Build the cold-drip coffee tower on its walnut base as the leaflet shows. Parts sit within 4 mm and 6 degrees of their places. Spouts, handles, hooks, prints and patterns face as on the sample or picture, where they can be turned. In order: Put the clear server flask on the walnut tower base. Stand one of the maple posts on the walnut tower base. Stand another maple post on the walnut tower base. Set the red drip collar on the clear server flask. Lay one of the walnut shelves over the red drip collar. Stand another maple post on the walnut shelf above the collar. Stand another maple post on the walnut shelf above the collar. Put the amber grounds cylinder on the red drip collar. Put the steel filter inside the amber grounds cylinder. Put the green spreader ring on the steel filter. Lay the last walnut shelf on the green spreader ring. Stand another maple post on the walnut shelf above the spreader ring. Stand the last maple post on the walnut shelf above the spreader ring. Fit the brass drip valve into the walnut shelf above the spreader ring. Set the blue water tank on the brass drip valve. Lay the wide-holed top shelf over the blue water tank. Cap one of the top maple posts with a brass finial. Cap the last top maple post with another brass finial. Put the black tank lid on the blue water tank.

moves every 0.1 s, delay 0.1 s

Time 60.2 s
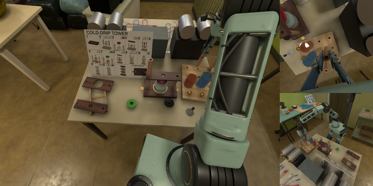C559 R588616389500600501523499597022e548520312

R462472471
R463472471
R463472471
R463474470
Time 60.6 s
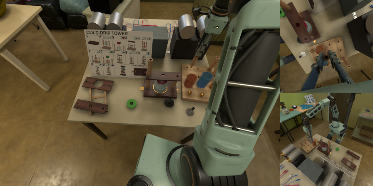C559 R572604376500600501522499597021e540507296

R461479469
R463492471
R466504474
R478512484
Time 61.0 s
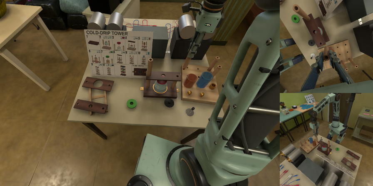C559 R556597363500600501522500597022e536500281

R490513493
R497508498
hold
hold
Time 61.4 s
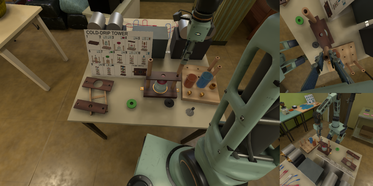C559 R551602360500600500523501597021e536500280

hold
R500502501
R500504501
R500506501
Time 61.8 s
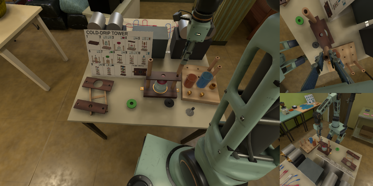C559 R551602360500600500523500597022e536500280

R501506500
R500507500
R500508500
R500510500
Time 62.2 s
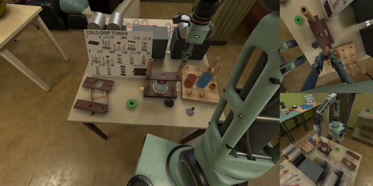C559 R551605360499600500523500597022e535500282

R500510499
R500510499
R500512499500500500500
R500513499
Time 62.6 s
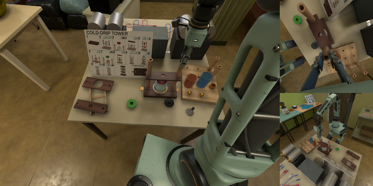C559 R552608360500600501523500597021e535501283

R500514499
hold
hold
R500506500
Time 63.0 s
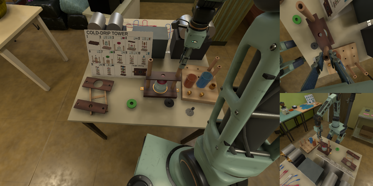C559 R552609361500600501523499597021e535501283

R500501500500500500513
R500500500
hold
hold
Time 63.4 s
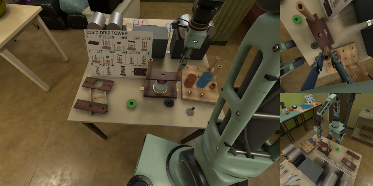C559 R552609360500600501523500597035e535501282

R500498500
R500493500
R500487500
R500479500
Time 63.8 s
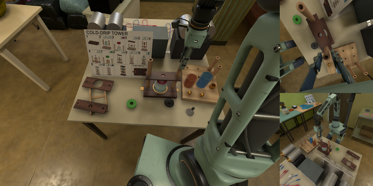C559 R552607360500600501523499597035e536500281

R503474501
R514479502
R527490503
R536509505
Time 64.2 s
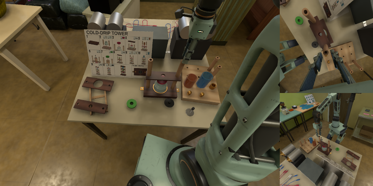C559 R556598361500600501522499597035e537500280

R538526507
R533539507
R525545506500500500540
R519548506500500499540
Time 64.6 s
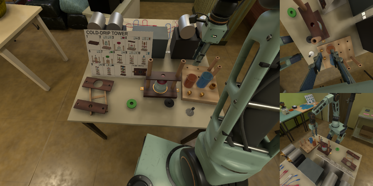C559 R571610363499600500523500597035e540505291

R516550505500500499540
R512547504500500500535
R509541503
R505531502
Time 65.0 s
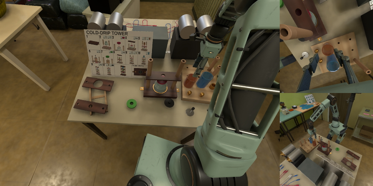C559 R576628365499600499523501597068e543510301

R502518501
R500508500
hold
hold
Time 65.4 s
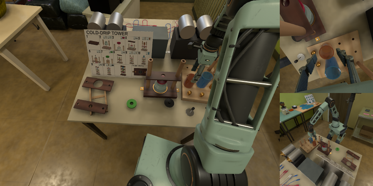C559 R578638366499600500523501597077e544514306

hold
R500503501
R500508501
R500515500
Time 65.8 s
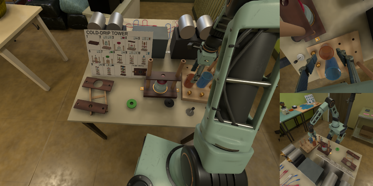C559 R578640366499600500523500597077e544515307

R500519500
R500516500
R500510500500500499460
R500505500501500499460
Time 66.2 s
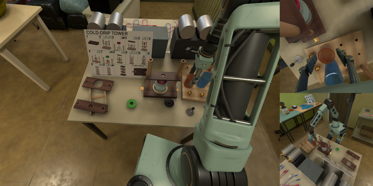C559 R578646366500600500523500597077e545518310

R500503500500500500460
R500501500500500500460
R500501500500500500460
R500501500500500500490
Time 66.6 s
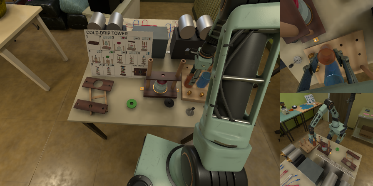C559 R578647366500600500523500597059e545518310

R500501500500500500490
R500501500500500500490
hold
hold
R500494500
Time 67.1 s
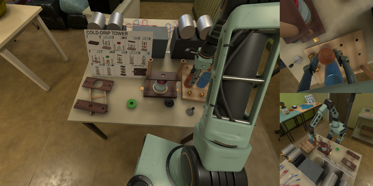C559 R578647366500600500523500597059e545518310

R500486500
R497474503
R492466509500498500500
R483462517500495500500
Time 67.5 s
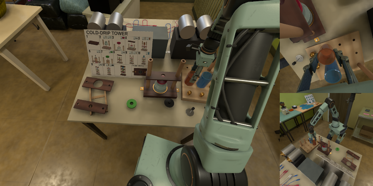C559 R576637368500600500521500598059e543514306

R475463524500491500500
R468464527500489500500
R466466526499488500500
R463466521500487500500
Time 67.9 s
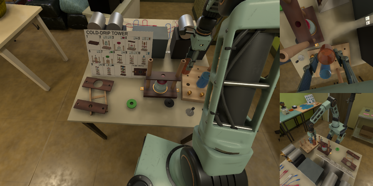C559 R563621379500600500506500600059e538512304

R460467514500487500500
R457467501500487501500
R457470489500488501500
R461478475500488500500
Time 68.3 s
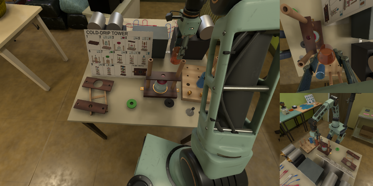C559 R545607380500600500487500599059e533508297

R465488465500488500500
R472502461499490501500
R480513463499493501500
R490517476499496500500
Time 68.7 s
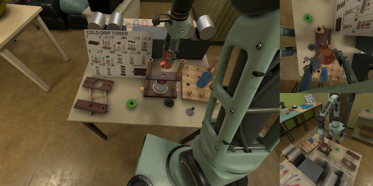C559 R533607364500600500472500596059e532501284

R496514489
R499508497
hold
R500500500
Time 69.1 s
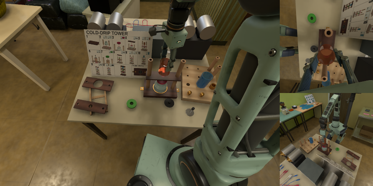C559 R532610361500600500471500596059e532501283

R500500500
R500501500
R500503500
R501506500
R501509500
R500511500
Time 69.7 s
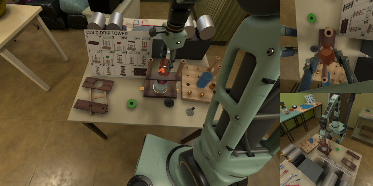C559 R532612361500600500471500596059e532502284

R500511500
R500510500
R500509500
R499507500
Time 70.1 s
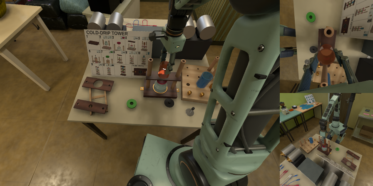C559 R532617361500600500471500596059e531503286

hold
hold
R500501499500500500514
hold
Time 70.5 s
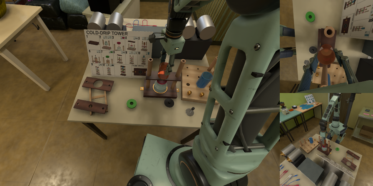C559 R532618361500600500471500596059e531503286

hold
hold
hold
hold
hold
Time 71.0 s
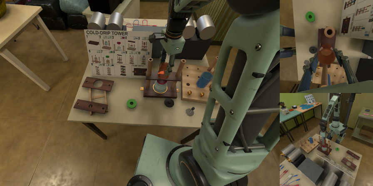C559 R532618361500600500471500596068e531503286

hold
hold
R500494500
R500487500
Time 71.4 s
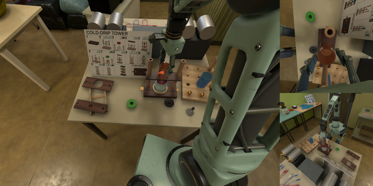C559 R532617361500600500471500596073e531502286

R501475500
R505467499500499500500
R518463497500497500500
R531464494500495500500
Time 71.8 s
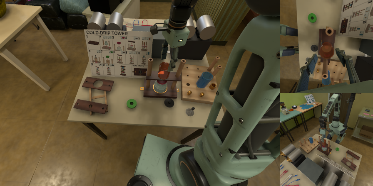C559 R536604361500600500469500595073e534500280

R541471493500493500500
R546479494500492500464
R550491497499492500500
R550503497499492500500
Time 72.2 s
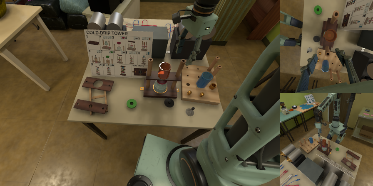C559 R555595358500600501459499591062e539498276

R543518492499492500500
R535529484500491499500
R524537476500491499500
R515539471500492499500
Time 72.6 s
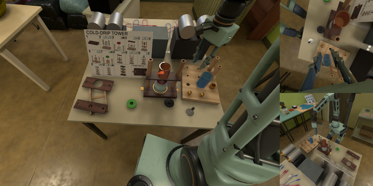C559 R570606351500600500447500585037e542499277

R509539468501492500500
R506539466500492500500
R504540465500492499500
R501539467500491499500
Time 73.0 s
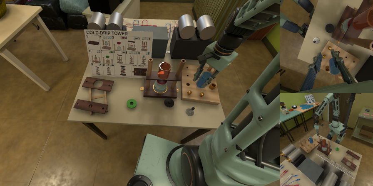C559 R573624337500600500437500578037e544498276

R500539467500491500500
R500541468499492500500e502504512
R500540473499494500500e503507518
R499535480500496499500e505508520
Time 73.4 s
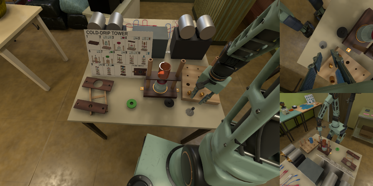C559 R573641324500600500428500570037e546500280

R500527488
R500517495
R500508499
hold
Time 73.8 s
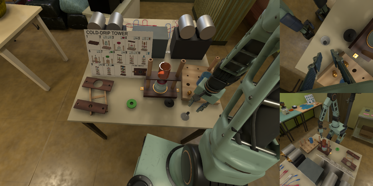C559 R573649321501600500427500568037e548503286

hold
R500500500
B499499500
B494496500
B487491500
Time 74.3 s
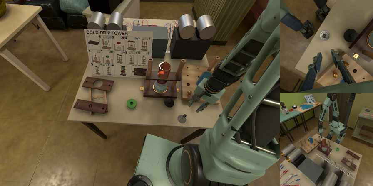C559 R573650320501600500427501569037e548503286

B484488500
B489491500
hold
hold
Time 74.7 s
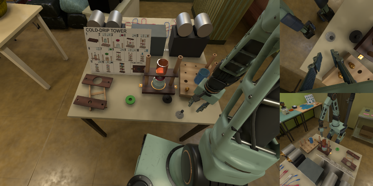C559 R573649321501600500427500569037e548503286

hold
hold
hold
R499495500
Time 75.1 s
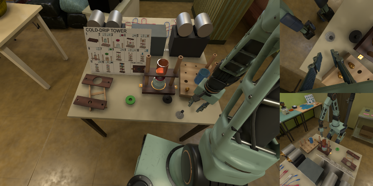C559 R573649321501600500427500569037e548503286

R496489499500498500500
R490484497500493500500
R483482496500488500500
R479487495500485500500
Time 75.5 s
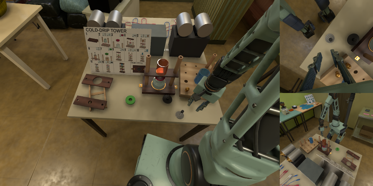C559 R569643320501600500421500561037e545499278

R477496494499484500500
R476507494499484500500
R479516495500486501500
R487517496500492501500
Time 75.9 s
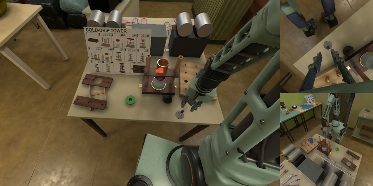C559 R559645317501600500409501541037e543499277

R495513498
R499507500
hold
R500500500
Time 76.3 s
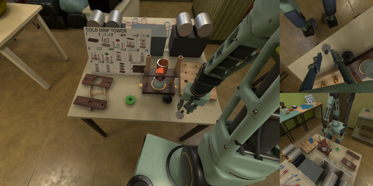C559 R558649317500600500408500540037e543500281

hold
R500501500
R500503500
R500505500
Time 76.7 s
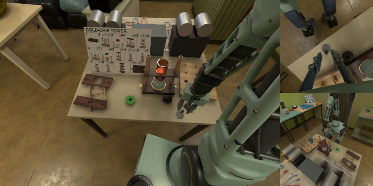C559 R558650317500600500408500540037e543500282

R500510499
R500513499
R500511500
R500507500500500500463
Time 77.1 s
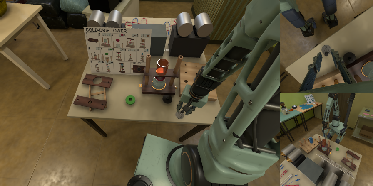C559 R558654316500600500408500540037e545503287

R500504500
R500502500
hold
hold
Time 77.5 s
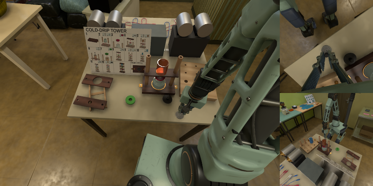C559 R558655316500600500408500540014e545503288

R500494500
R500486501
R497475507500499500500
R494466515500498500500
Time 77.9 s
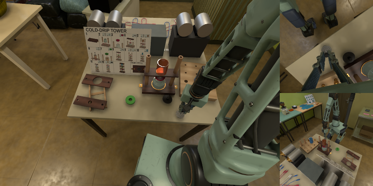C559 R557649317500600500408500539013e543500282

R491460524500496500500
R490460530500494500500
R488459533500493500500
R487459532500493500500
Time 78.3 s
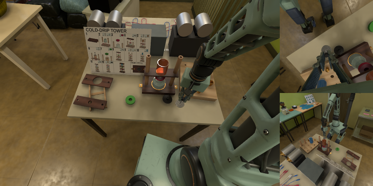C559 R553632329500600500405500532013e541497271

R487458532500493500500
R487459529500493500500
R486457528500493501500
R486456526500493501500
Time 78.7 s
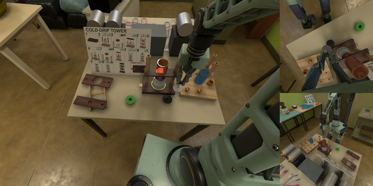C559 R547613342500600500402500522013e540496268

R485457526500493500500
R482458528500493500500
R478466531500493500500
R474474535500493500500
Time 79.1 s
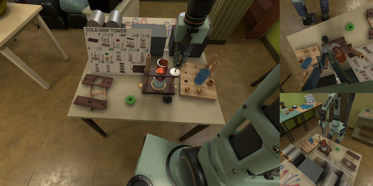C559 R541597352500600500401500513013e539497269

R474492535500495500500
R477507532500497500500
R484514522
R493513509501499501500
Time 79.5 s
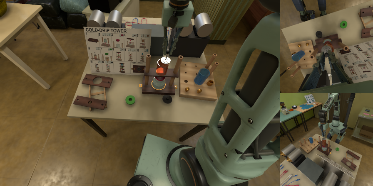C559 R531595366501600499400501506013e535500281

R499507502
hold
R500501500
hold
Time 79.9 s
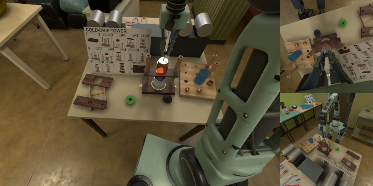C559 R530597368500600500400500506013e535501284

hold
R500503499
R500508499
R500514500
R500518500
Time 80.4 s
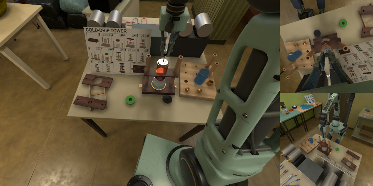C559 R530601367500600500400500506013e535502285

R500520500
R501520499
R500520500
R500519500
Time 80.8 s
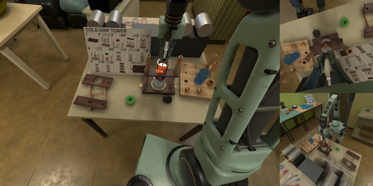C559 R530610367500600500400500506013e534503288

R500517500
R500514500
R500510500
R500507500
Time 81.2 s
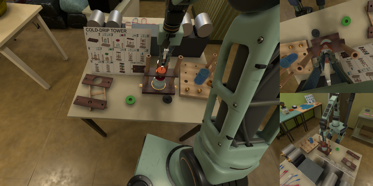C559 R530616367500600500400500506013e534504290

hold
hold
R500501500500500500510
R500501500500500500505
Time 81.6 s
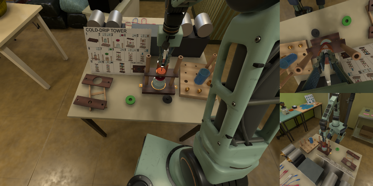C559 R530617367500600500400500506014e534505291

hold
hold
R500499500
R500494500
R500487500
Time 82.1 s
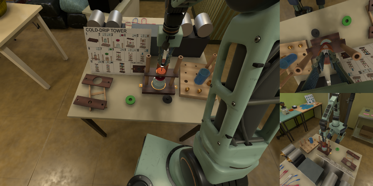C559 R530617367500600500400500506018e534505291

R500479499
R499473496
R496476485500498500500
R491483474500497500500
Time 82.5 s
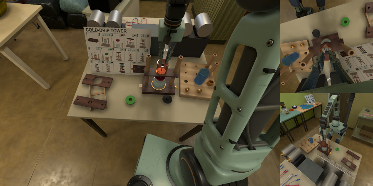C559 R530607366500600500400500505018e535501284

R478494469500494500500
R467504471500491500540
R461516477499490499540
R461525483499490499540
